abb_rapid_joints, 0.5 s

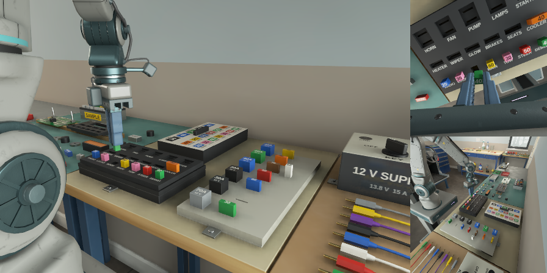R joints -17 7 18 128 -3 45 -125, 358 196 96, 0 0 -100, -32 -95 0, 13. Torso joints 475. Base. Camera -12 -294 275, 79 54 -29, 57 -82 0
MoveAbsJ [-16.8,6.9,17.6,128.0,-3.0,45.5,-124.7], vmax, fine, tool0;
g_MoveTo 12.7;
Set_torso [475.2];
Set_base [0.0,0.0,0.0];

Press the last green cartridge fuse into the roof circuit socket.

MoveAbsJ [-15.9,10.6,20.1,129.4,-5.0,40.8,-140.8], vmax, fine, tool0;
g_MoveTo 0.0;
